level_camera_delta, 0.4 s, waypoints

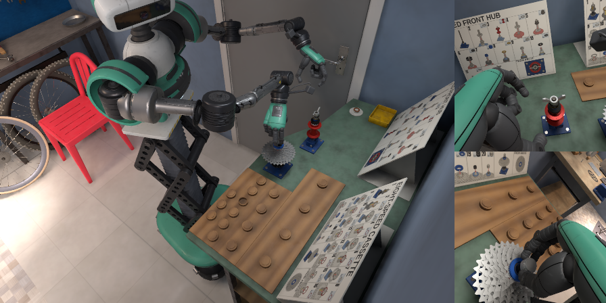R 109 827 791, 0 100 -3, -29 -3 -96, 15, tips 15 31 124, 24 60 124, 6 63 125, -10 43 56, -22 42 50. L 243 724 978, -19 90 -38, -89 1 46, 40, tips 15 -9 117, 15 -85 118, 6 -43 75, -9 -40 66, -21 -39 60. Base. Camera 995, -8 74 67, 99 10 0

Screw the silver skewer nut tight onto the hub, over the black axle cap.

R499500499500496500497t500499500i500501500m500501500r500500500l501500501 L500500499500500500499t500499500i500500500m500500500r500500499l500500500 B500500500
